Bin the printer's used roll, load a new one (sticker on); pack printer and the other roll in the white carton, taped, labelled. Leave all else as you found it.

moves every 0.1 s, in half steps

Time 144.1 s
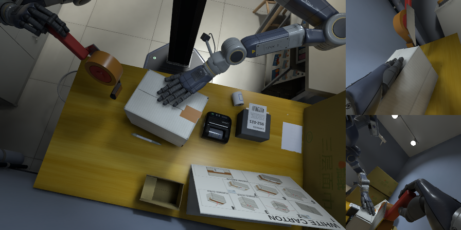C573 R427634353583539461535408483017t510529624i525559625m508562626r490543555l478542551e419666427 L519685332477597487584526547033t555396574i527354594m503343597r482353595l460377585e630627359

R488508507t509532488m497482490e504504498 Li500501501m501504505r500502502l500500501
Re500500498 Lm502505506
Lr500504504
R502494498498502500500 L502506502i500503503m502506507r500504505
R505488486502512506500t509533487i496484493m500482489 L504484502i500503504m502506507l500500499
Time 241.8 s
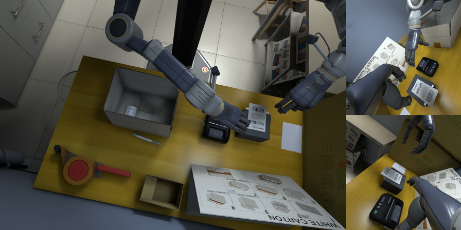C573 R560687307508600505596494473096t515470613i521623613m504624614r487624610l471620590e471639359 L605660315500600500567500575047t515484624i524422625m506422625r490460566l479461559e655632400

R498552504
hold
hold
hold
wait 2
L496498502
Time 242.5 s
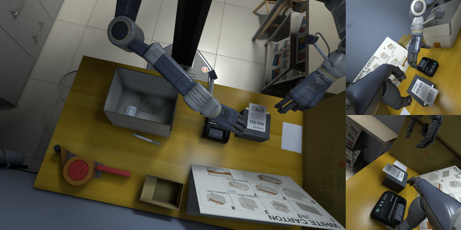C573 R560692307508600505596493473096t515470613i521623613m504624614r487624610l471620590e472643360 L605660315500600500567500575047t515484624i524422625m506422625r490460566l479461559e655632400

R498496502 L494498502
hold
hold
hold
R498534504t500499500r500501499l500501499
R498570506e513528511
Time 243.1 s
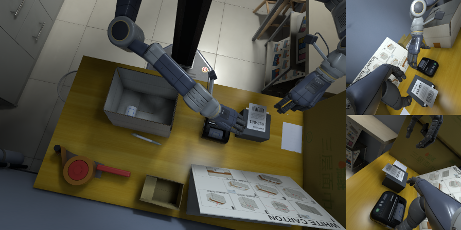C573 R560694307508600505596493473096t515470613i521623613m504624614r487624610l471620590e472644361 L605660315500600500567500574047t515484624i524422625m506422625r490460566l479461559e654632400

R498576506i500501500e515528511
R498564504t500499499e517526511
R498560504e519524511
R498554502
R498548502
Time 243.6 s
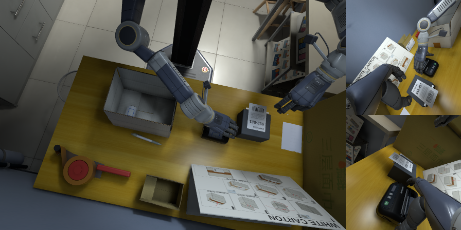C573 R560711308508600505596493473096t515469612i521624613m504624614r487625609l471621589e476651364 L605660315500600500567500575047t515484624i524422625m506422625r490460566l479461559e654632400

R498542502
R500524504
R498508502
R498500502i500499500
Rt500504503i500497502m500496503r500496503
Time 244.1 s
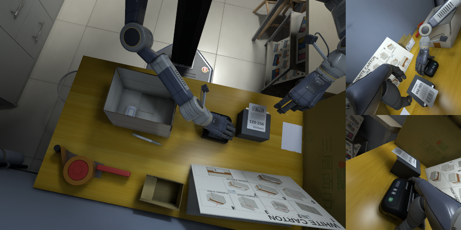C573 R560719307509600505596493473096t515469612i521625612m504624614r487625609l471621589e479653365 L605660315500600500567500575047t515484624i524422625m506422625r490460566l479461559e654632400

Rt500505504m500495504r500495504
Rt500505503i500498501r500495504
Rm500495503r500501500
Rm500495503r500501499
Rt500498499m500495503
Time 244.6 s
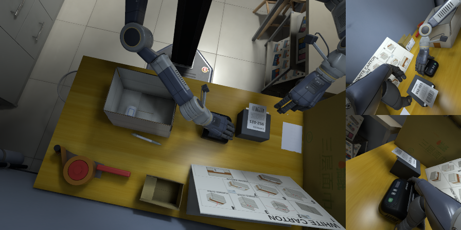C573 R560719307509600505596493473096t515474615i521623613m504618618r487623612l471621589e479653365 L605660315500600500567500575047t515484624i524422625m506422625r490460566l479461559e654632400

Rt500505503i500495503m500498501r500497501
Rt500517507i500489505m500495501l500499501
Rt501528510i499484507m500492501r500496502
Rm500491501
Rt500522505i499485506m500488502r500497502
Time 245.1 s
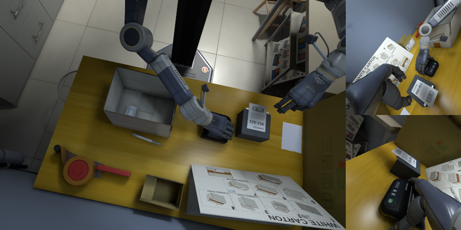C573 R560719308509600505596493473096t516484620i521618615m505616619r487620613l471620590e479653365 L604660315500600500567500575047t515484624i524422625m506422625r490460566l479461559e654632400

Ri500484506m500487503r500497502
Rt499519504r500497502
Rm500487503r500496502
hold
hold
hold
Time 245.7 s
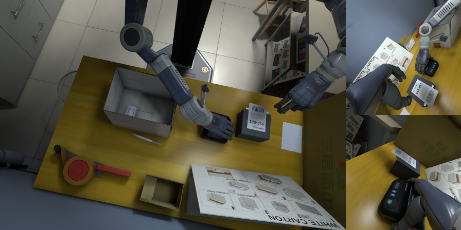C573 R560718307509599505596492473096t515489621i521614617m505613621r488617615l471620590e479653365 L605660315500600500567500575047t515484624i524422625m506422625r490460566l479461559e654632400

R496502504r500497501
hold
hold
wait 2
R498484504
R498464504
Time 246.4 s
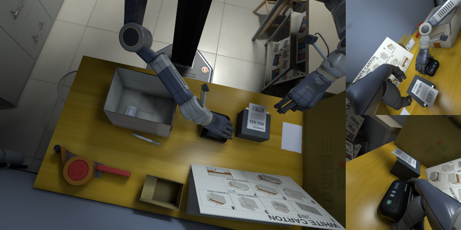C573 R559717308508600505596493473096t515488621i521613618m504612621r488614616l471620590e478653365 L605660315500600500567500575047t515484624i524422625m506422625r490460566l479461559e654632400

R500440500t500519503i499486505m500486503r500500501 L498498504
R498426500e479470485
R498412502e479462481
R500404502t500520504i500488504m500488502r500498501e481460483
R500402502e487458483
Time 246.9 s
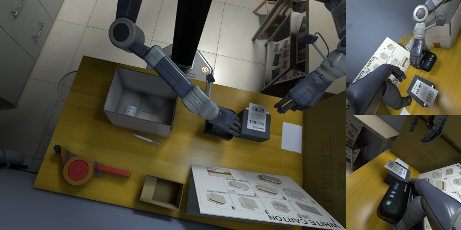C573 R560696307508600505596493473096t515487620i521611619m504610623r488614617l471620590e472645361 L605660315500600500567500575047t515484624i524422625m506422625r490460566l479461559e654632400

R498406504e489458485
R496406502e491458486
R496408504i499489504r500498501e495458486
R488416505e489460491
R478426507e482468495
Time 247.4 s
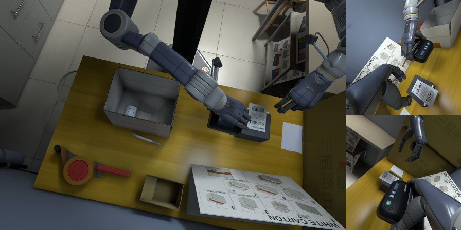C573 R558672308508600504596493473096t515487620i521611619m504610623r488612617l471620590e468634358 L605660315500600500567500575047t515484624i524422625m506422625r490460566l479461559e654632400

R466438510e472476500
R455448513502498498500e462482504
R441462515i500489504r500498501e451490511
R431474518500498500500
R421484520500496500500
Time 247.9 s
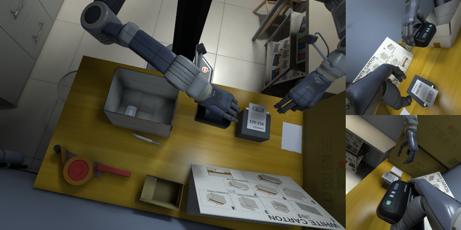C573 R543662311509599505596492475096t516487621i521612619m504610623r488612618l471620590e456631360 L605660315500600500567500574047t515484624i524422625m506422625r490460566l479461559e654632400

R413490523t499520504i500489504r500497502
R411494523500498500500e438510531
R411494523500496502500e440504533
R411494525i499490503r500494502e446508535
R411492523502498500500e448512539
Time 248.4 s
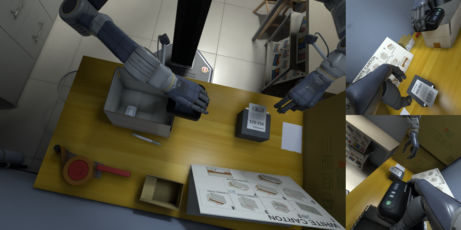C573 R519661317509600505597493477096t516486620i521611619m504609623r487611619l471620590e439634369 L605660315500600500567500575047t515484624i524422625m506422625r490460566l479461559e654632400

R411492523500498500500e450508541
R411494523500496500500e454506541
R413494523e460506540
R417496521e464504538
R433504518500498500500
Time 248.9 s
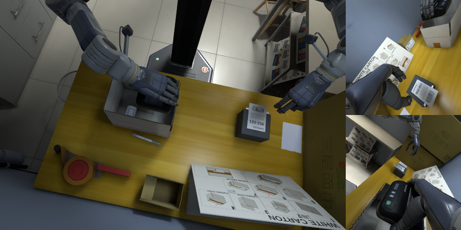C573 R495661322509599505597492479096t516486620i520611619m504609623r487611619l471620590e426637381 L604660315500600500567500575047t515484624i524422625m506422625r490460566l479461559e654632400

R453512515t497520504i500492503
R474520507
R490526505502498502500
R498516502
hold
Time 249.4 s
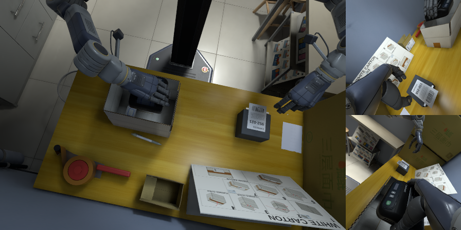C573 R490666323508599506598493481096t515486620i520612619m504609623r487611619l471620590e424640385 L604660315500600500567500575047t515484624i524422625m506422625r490460566l479461559e654632400

R500496502t497520504r501494502
hold
R500500504
R500524506
R498552506t497520504i500493503r500494503e501528516
R498574506e505536518
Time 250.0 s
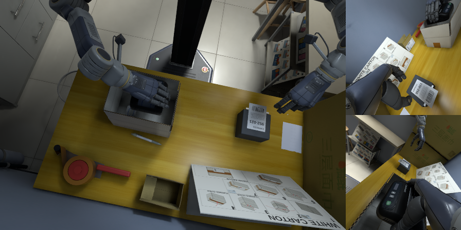C573 R490674323508599506598493480096t515486620i520612619m504609623r487611619l471620590e424644387 L605660315500600500567500575047t515484624i524422625m506422625r490460566l479461559e654632400

R498586504e509540520
R500586502i500493502r501491503e513540517
R500582502e513536515
R500580502e515534513
R498578500e517532511
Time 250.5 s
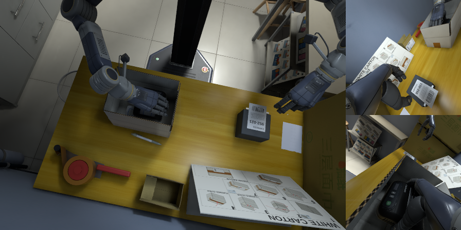C573 R491699323509599506598493480096t515486620i520611619m504609623r487610619l471620590e428654391 L604660315500600500567500575047t515484624i524422625m506422625r490460566l479461559e654632400

R496572492e518524501
R495562486e520516493
R497548486e518512493
R498536492t497520504r501491503e514510495
R498530498e510508497
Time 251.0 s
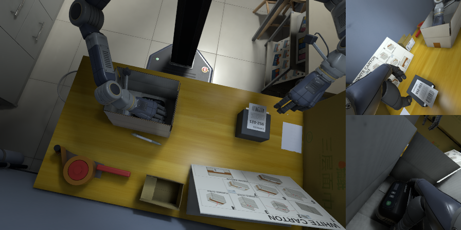C573 R490714320508599506598493481096t515486620i520611619m504609623r487610619l471620590e433660391 L605660315500600500567500575047t515484624i524422625m506422625r490460566l479461559e654632400

R498522502
R500512502
hold
Ri500495502r500490503
hold
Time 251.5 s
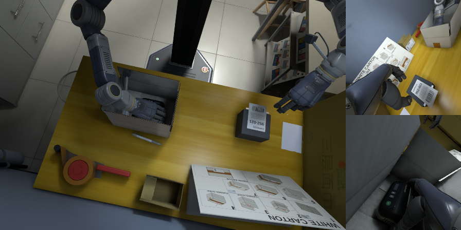C573 R490716320509599505598492481096t515486620i520611619m504609623r487610619l471620590e433660391 L604660315500600500567500575047t515484624i524422625m506422625r490460566l479461559e654632400

R498498500500500500500
hold
R500498502
hold
R498496502500500500500
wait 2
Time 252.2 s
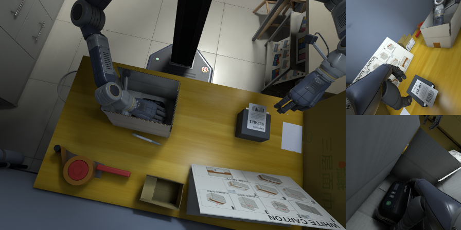C573 R490716320510599505598491481096t515486620i520612619m504609623r487610619l471620590e433661391 L605660315500600500567500575047t515484624i524422625m506422625r490460566l479461559e655632400

hold
Rt497519504i500496502r501493502
R500500502t498509502i500498501m501495501r501496502
Rt500499500i500499500m500501500r500501500
Rt500498499i500501499m500502499r500501499l500501498
Rt501497499i500502498m500503498r500502498l499503497
Rt500497499i500503498m500503498r500502498
Rt501498499i500502499m500502498l500500501
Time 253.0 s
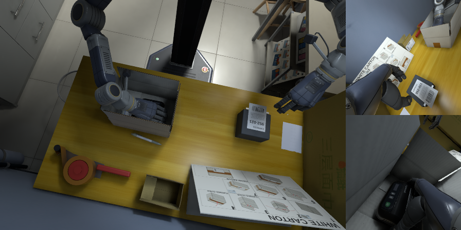C573 R490716320510599505598491481096t516482619i520615617m504613621r487613617l470623587e433661391 L605660315500600500567500575047t515484624i524422625m506422625r490460566l479461559e654632400

Rt499498499i500499501l501497504
R498498502t497500499i500497502l501495505
Rl501494505
Rt499499499i500500501m500504498r500504498
Rt500498499i500502499
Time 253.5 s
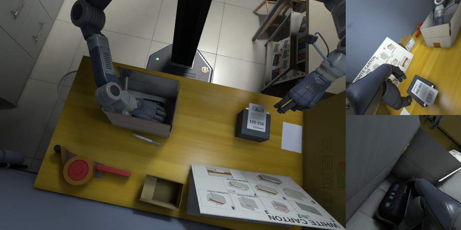C573 R490716320510599505598491481096t514481618i520613619m504615619r487616616l472613596e433661391 L605660315500600500567500575047t515484624i524422625m506422625r490460566l479461559e654632400

hold
Rt501499500
hold
R500484506500500502500l499503497
R501460512
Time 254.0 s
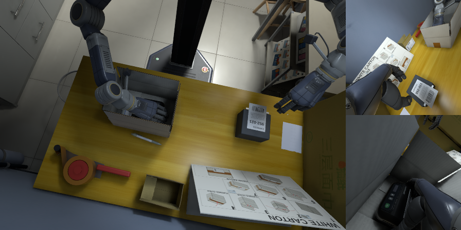C573 R490713320509599505598492481096t515479617i520615618m504617618r487618615l472613596e433660391 L605660315500600500567500575047t515484624i524422625m506422625r490460566l479461559e654632400

R501438516t499499500i500501500m500501500l499504497
R503422518502500500500t499498499i501502499r501501499
R503414514t499497499l500502498e476468495
R503410510i501502499e477462489
R500410506500500500500t501499499e483460485
